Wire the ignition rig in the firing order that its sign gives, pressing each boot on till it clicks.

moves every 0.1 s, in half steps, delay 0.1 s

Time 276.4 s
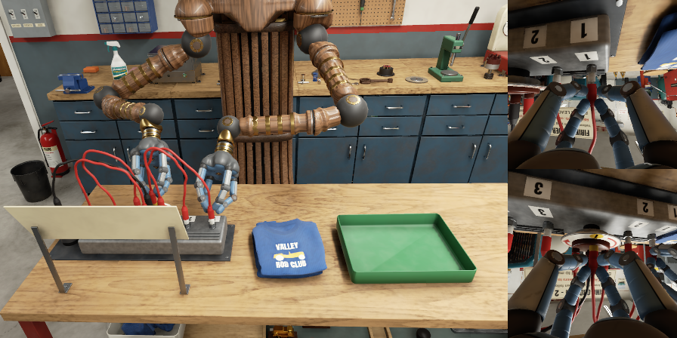C531 R414656483510556418577443471022t500474679i526500679m506516677r489494676e340626623 L461665472482555418577559523022t500526678i525500679m503484677r484503677e578615540

L501538506
L501540506e489510502
L502534503e491506501
L502528499
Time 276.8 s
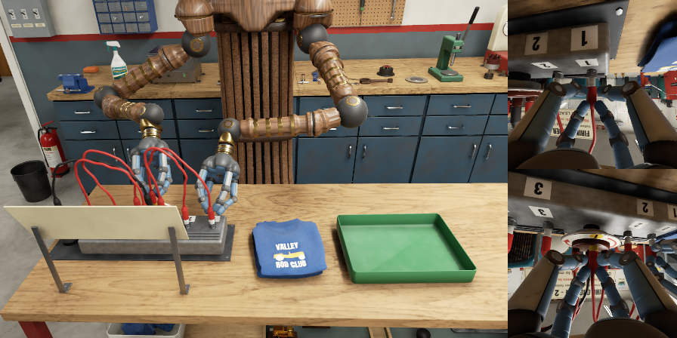C531 R414656483510556418577443471022t500474679i526500679m506515677r489494676e340626623 L462667473482554418577560522026t500526679i525500679m500480678r481500678e578617541

L501518497
L500506496
L500496493
L499490494
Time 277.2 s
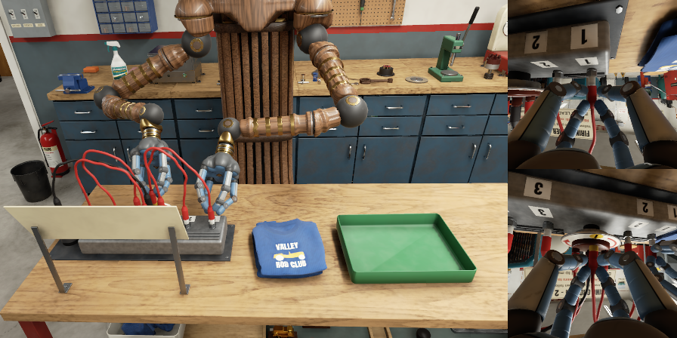C531 R414656483510556418577443471022t500474679i526500679m506516677r489494676e340626623 L461666473482554418577559522024t500526679i525500679m502482677r483502677e578616541

L501494497
hold
L501498502
hold
